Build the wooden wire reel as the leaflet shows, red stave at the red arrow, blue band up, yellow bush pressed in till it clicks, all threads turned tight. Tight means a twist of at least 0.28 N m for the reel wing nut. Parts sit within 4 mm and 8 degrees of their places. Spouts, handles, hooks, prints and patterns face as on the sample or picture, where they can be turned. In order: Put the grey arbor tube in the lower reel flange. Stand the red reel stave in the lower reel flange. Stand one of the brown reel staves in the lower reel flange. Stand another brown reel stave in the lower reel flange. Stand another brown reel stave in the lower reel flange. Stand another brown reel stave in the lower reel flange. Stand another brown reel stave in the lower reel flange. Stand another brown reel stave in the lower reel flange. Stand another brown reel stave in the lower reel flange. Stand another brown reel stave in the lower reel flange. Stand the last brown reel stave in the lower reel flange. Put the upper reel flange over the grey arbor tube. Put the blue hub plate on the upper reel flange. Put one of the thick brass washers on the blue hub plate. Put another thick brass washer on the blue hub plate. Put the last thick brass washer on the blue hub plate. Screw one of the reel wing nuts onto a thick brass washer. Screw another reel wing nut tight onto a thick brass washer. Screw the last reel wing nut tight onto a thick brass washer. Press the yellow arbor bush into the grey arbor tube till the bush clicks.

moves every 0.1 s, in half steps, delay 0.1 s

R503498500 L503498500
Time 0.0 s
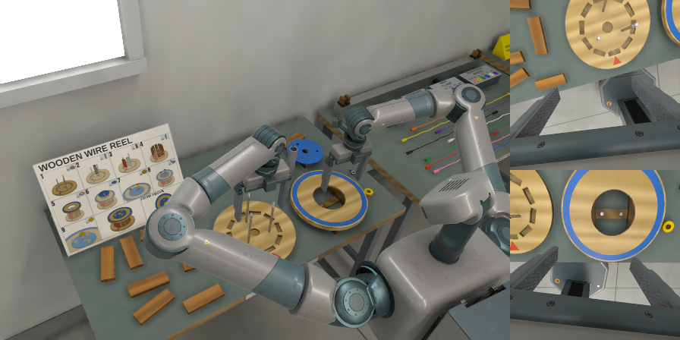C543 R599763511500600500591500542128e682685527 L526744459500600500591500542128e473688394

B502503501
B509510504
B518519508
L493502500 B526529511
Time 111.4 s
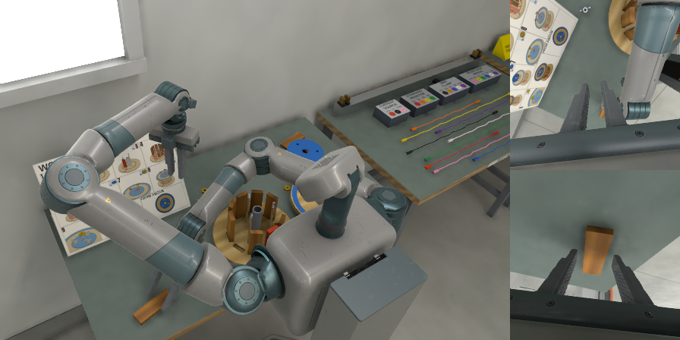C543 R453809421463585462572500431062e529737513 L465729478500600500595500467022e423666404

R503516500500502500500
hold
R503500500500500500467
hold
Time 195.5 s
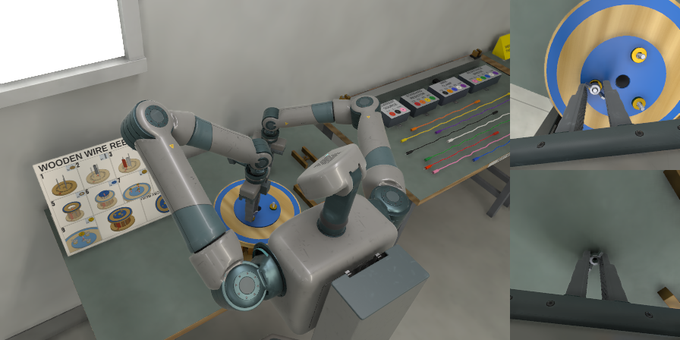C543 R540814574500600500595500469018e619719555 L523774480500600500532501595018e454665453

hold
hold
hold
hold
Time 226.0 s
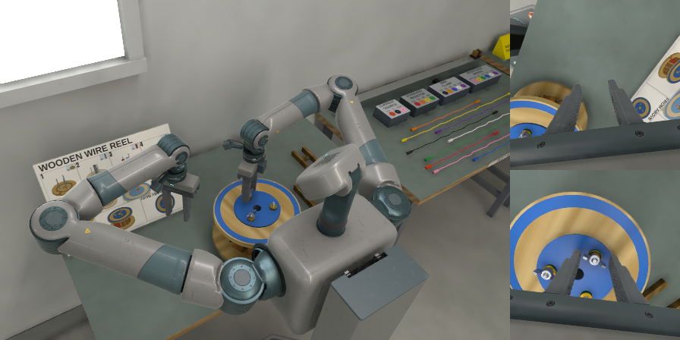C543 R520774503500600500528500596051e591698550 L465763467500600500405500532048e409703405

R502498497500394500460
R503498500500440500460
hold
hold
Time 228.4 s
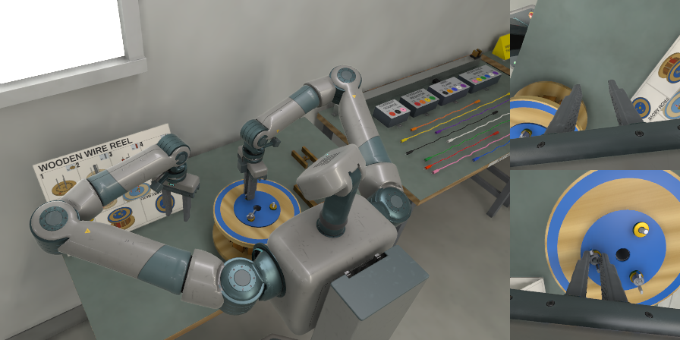C543 R521774503500600500532500405018e591687547 L466763467500600500405500532048e409703405

R503502500502648501500
R503502500502648501500e494466484
R503502500502648501500
R503502500502648501500
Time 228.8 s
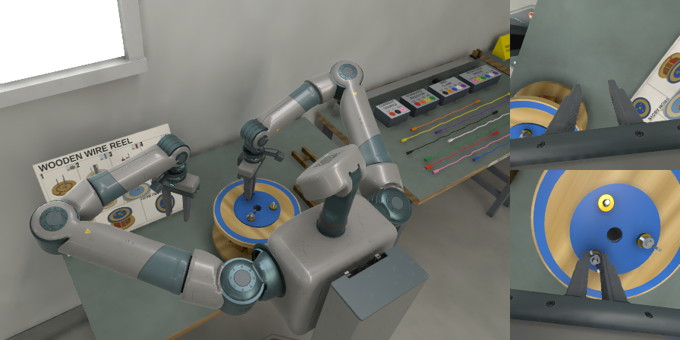C543 R521774503500600500452500412018e590682544 L466763467500600500405500532048e409703405

R503502500502648501500e492460480
R503502500502648501500
R503502500502648501500
R503502500502648501500e489458475
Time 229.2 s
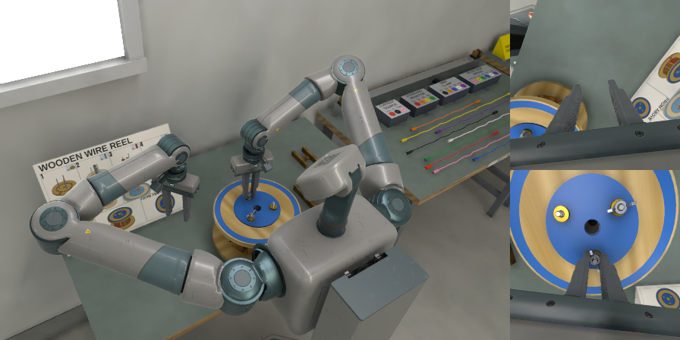C543 R521774503500600500403500475018e590676541 L466763467500600500405500532048e409703405

R503500500502648501500
R503500500500642500500
R503500500500616500500
R503500500502582501500
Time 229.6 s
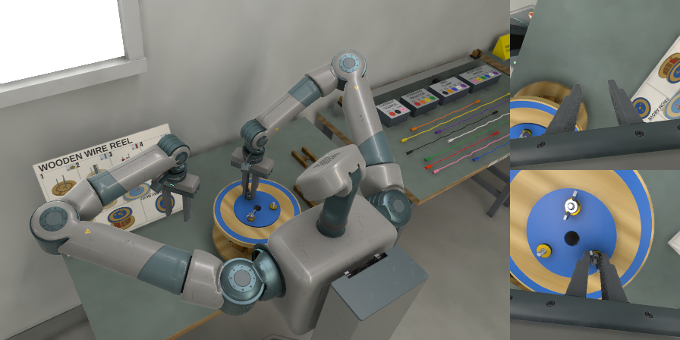C543 R521774503500600500415500552018e589669537 L466763467500600500405500532048e409703405

R503500500502546501500
hold
hold
hold
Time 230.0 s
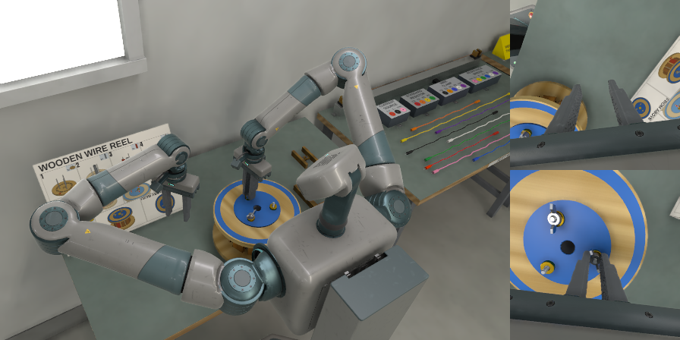C543 R521774503500600500432500573018e588666535 L465763467500600500405500532048e409703405

hold
R503500500500450500532e499514509
R503500500500402500500
R503500500500360500500
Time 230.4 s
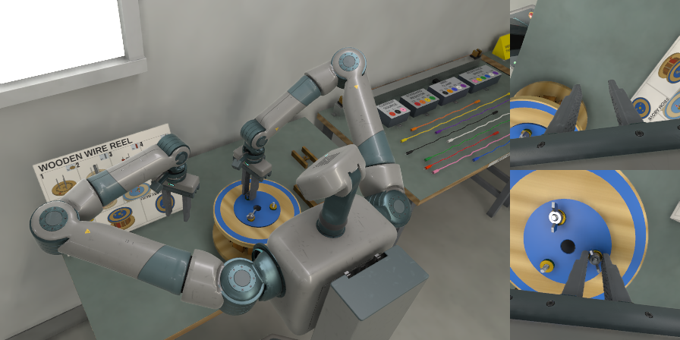C543 R521774503500600500424500565039e588666535 L465763467500600500405500532048e409703405

R503500500502346501500
R502498501502342501500
R503498500502342501500e506548526
R501498498500340500500
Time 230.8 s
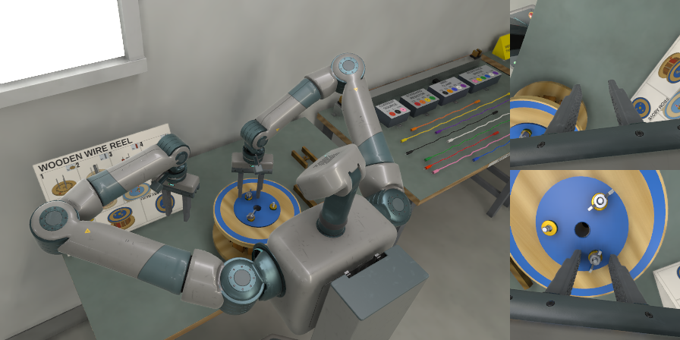C543 R521774503500600500401500488050e589673540 L466763467500600500405500532048e409703405

R501498498500340500500
R503498500500340500500e503544520
R503498500500340500500
R503498500500342500500
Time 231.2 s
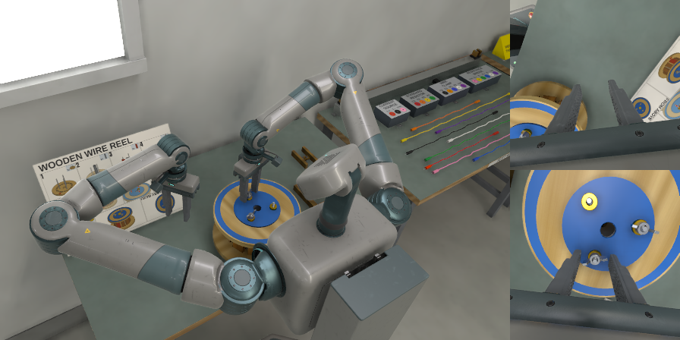C543 R520774503500600500447500415050e590680544 L465763467500600500405500532048e409703405

R503500500500344500500e500542514
R503500500500348500500
R503498500500348500500
R502498497500348500500e499536512
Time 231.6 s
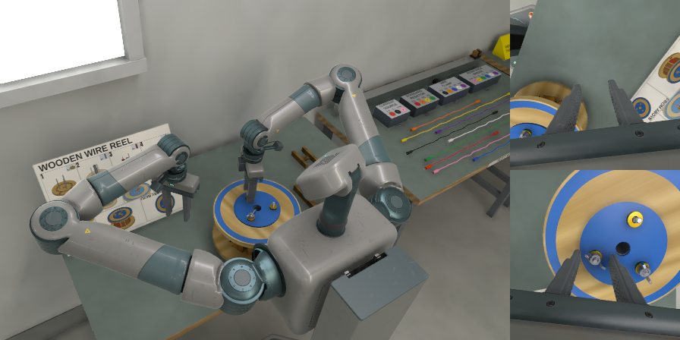C543 R521774503500600500529500404050e591686546 L466763467500600500405500532048e409703405

R501498498500348500500
R501498498500348500500e499528509
R503498500500348500500
R503498500500348500500
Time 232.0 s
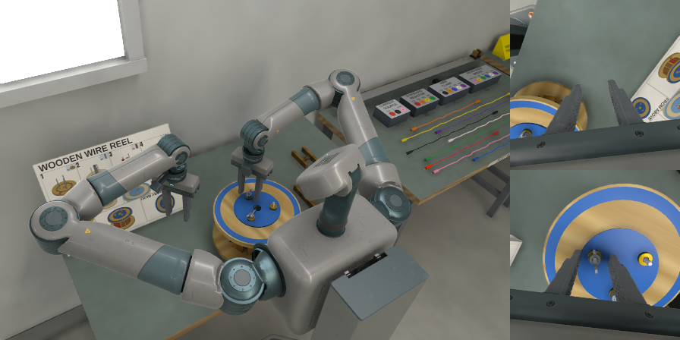C543 R520774503500600500591500458050e591692548 L466763467500600500405500532048e409703405

R504500498500348500500e500528507
R503500500502348501500
R503500500503348500500
R503498500501346498500
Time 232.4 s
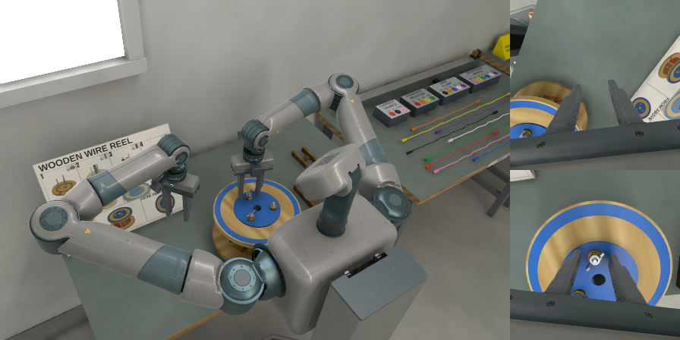C543 R521774503500600500592500540050e591696549 L466763467500600500405500532048e409703405

R503498500501346498500e498526506
R501498498500348500500
R503498500500348500500
R504498498500360500500
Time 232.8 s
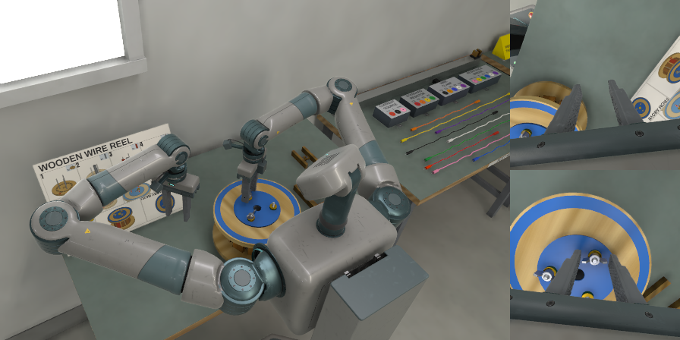C543 R520774503500600500531500595050e591700550 L465763467500600500405500532048e409703405

R503498500500396500500e496520502
R503498500500434500500
R501498498500462500500
R501498498502476501500
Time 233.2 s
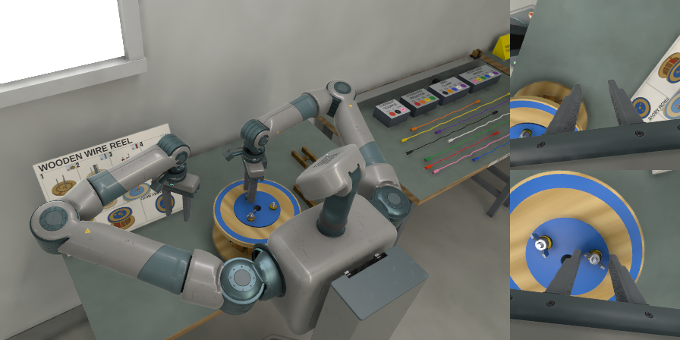C543 R521774503500600500475500597050e591703551 L466763467500600500405500532048e409703405

R501498498502480501500
R503500500500480500500
R503500500500480500500
R503500500500480500500
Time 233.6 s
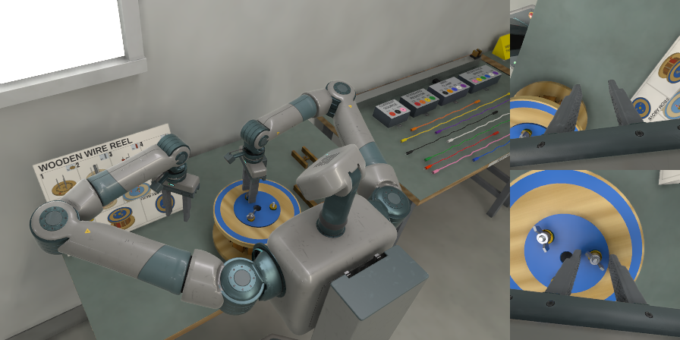C543 R520774503500600500464500593050e590704551 L466763467500600500405500532048e409703405

R503498500500482500500
R504498498500482500500
R504498498500480500500
R502498497500480500500e498522503
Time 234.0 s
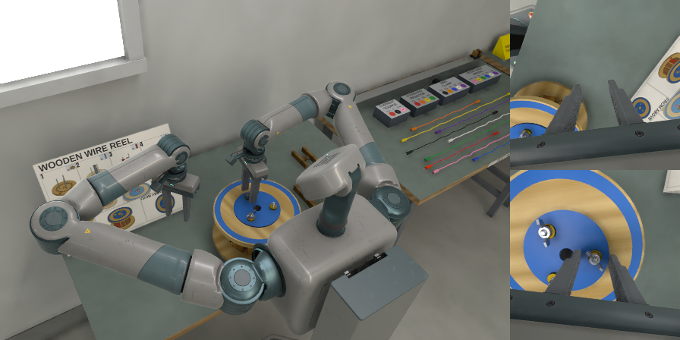C543 R521774503500600500454500589050e590705551 L466763467500600500405500532048e409703405

R501498498500480500500e492550504
R499498494500480500500e481602506
R501498496503484500500e466664500 Le499504502
R503500500502490501460e463688491
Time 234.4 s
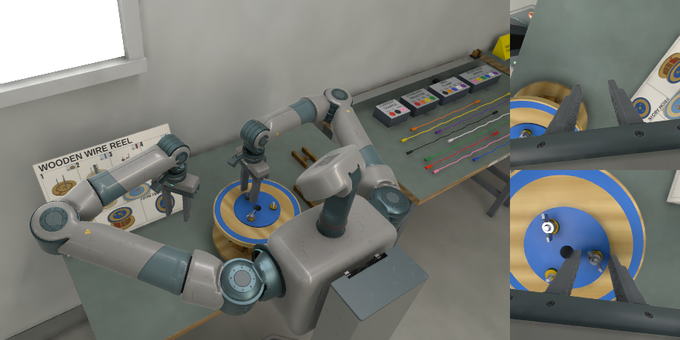C543 R520774502500600500444500583050e589711552 L466763467500600500405500532048e409703405

R505502503500496500460e470646486
R505502503500500500464e484584488 Le502494501
R504500501
hold
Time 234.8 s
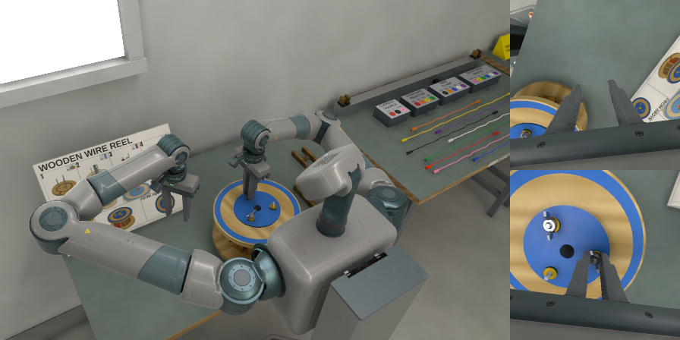C543 R520774503499600500442499581018e584735550 L465763467500600500405500532048e409703405

hold
hold
R504500501500546500500e516446509
R504500501500592500500e525394513
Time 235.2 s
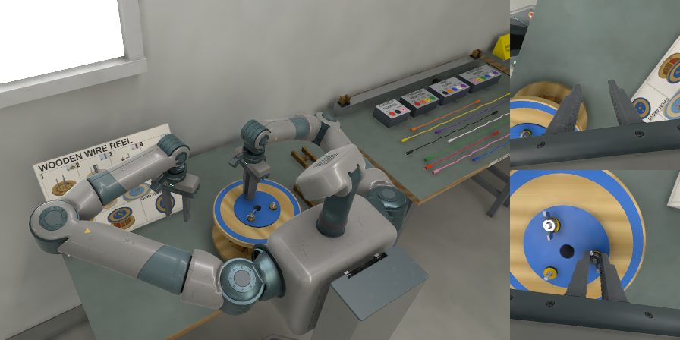C543 R520774503499600500442499582018e584736550 L465763467500600500405500532048e409702405

R504500501500630500500e528392513
R504500501500644500500
R504500501500648500500
R506500499500646500500
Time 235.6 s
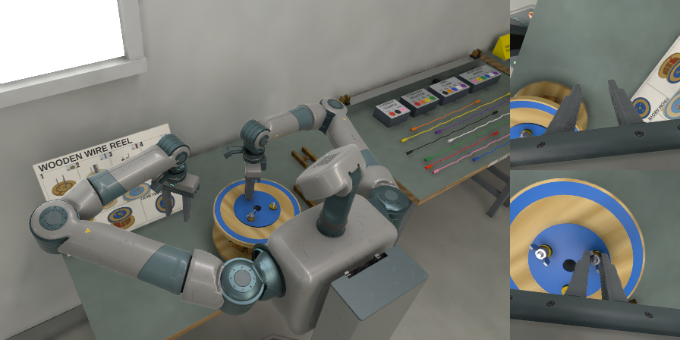C543 R520774503500600501504499600018e588722552 L465763467500600500405500532048e409702405

R504500498500620500500e506482502
R503498500500500500500
hold
hold
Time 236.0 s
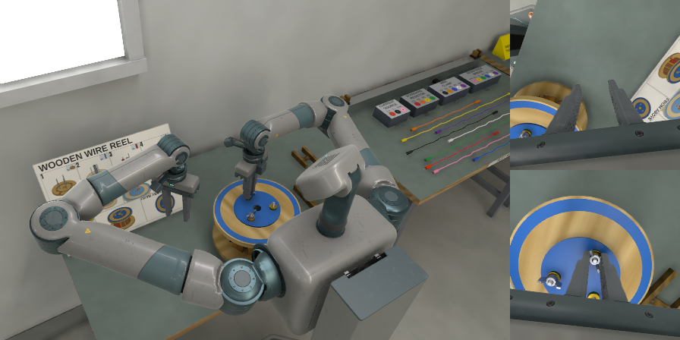C543 R520774503500600501549499587018e588719552 L465763467500600500405500532048e409702405

hold
hold
R503498500500496500500
R503498500500506500500
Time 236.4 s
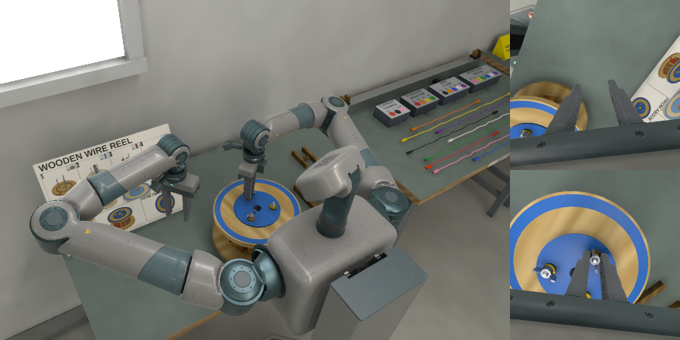C543 R520774503500600500534500594018e588720552 L465763467500600500405500532048e409702405

R503498500500514500500
hold
R503498500502512501500
hold
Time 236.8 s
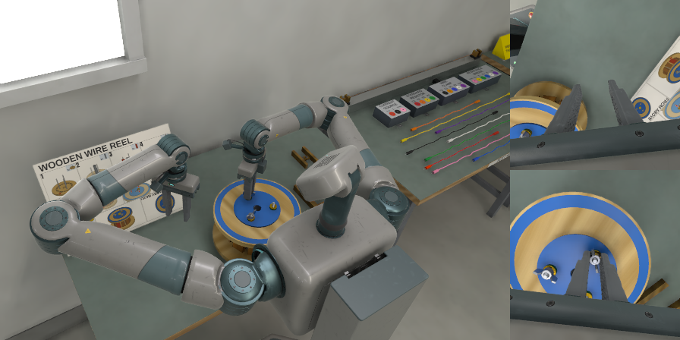C543 R520774503500600500538500592018e588720552 L466763467500600500405500532048e409702405

hold
hold
R503498500500514500500
R503498500500524500500
R503498500500524500500
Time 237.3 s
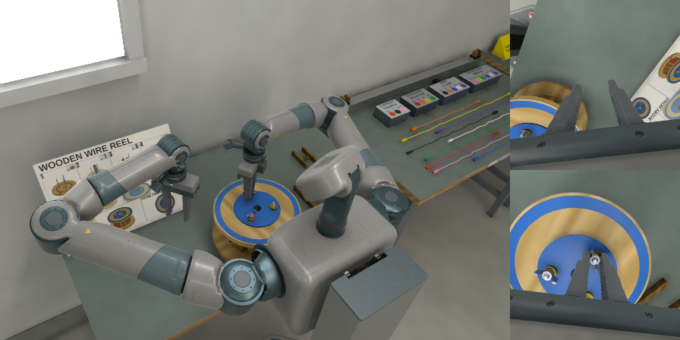C543 R520774503499600500540500592018e588720552 L466763467500600500405500532048e409702405

hold
hold
hold
hold
